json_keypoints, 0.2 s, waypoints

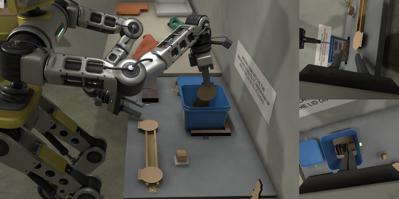R 600 -49 193, 24 -1 -97, -1 -100 1, 1. L 365 -2 51, 89 -40 -23, -21 9 -97, 39. Base. Camera 382 -999 716, 2 85 -53, 100 -2 0
{"right": {"points": [571.4, -47.9, 309.5, 600.4, -38.1, 193.0, 600.3, -59.3, 193.1]}, "left": {"points": [258.4, 46.1, 78.5, 358.9, 1.0, 22.8, 371.0, -4.5, 79.9]}, "base": [0.0, 0.0, 0.000]}

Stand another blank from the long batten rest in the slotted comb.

{"right": {"points": [571.1, -49.3, 269.4, 600.3, -38.8, 153.0, 600.3, -58.8, 153.0]}, "left": {"points": [257.4, 39.1, 62.5, 357.9, -6.0, 6.8, 370.0, -11.5, 63.9]}}
